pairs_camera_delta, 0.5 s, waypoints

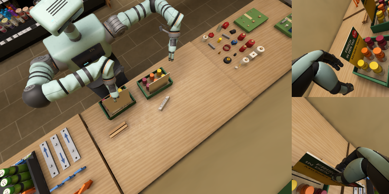R -167 -1 746, -11 31 94, 28 92 -27, 0, tips 11 27 105, 18 38 104, 3 43 104. L 154 -265 835, 6 32 95, 1 -95 32, 45, tips 12 -10 104, 17 -68 106, 4 -68 105. Base. Camera 956, -6 -32 -95

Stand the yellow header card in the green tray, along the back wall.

R: position x=+3 y=+7 z=+29 rotation rx=+0.0 ry=+0.1 rz=+1.4 grip=-1 thumb thumb_x=+1 thumb_y=+5 thumb_z=-1 index index_x=+0 index_y=+0 index_z=+0 middle middle_x=+0 middle_y=-2 middle_z=+0 | L: position x=+0 y=+0 z=+0 grip=+1 thumb thumb_x=+0 thumb_y=+0 thumb_z=+0 index index_x=+0 index_y=+0 index_z=+0 middle middle_x=+0 middle_y=+0 middle_z=+0 | base forward=+0 left=+0 turn_left=+0.0
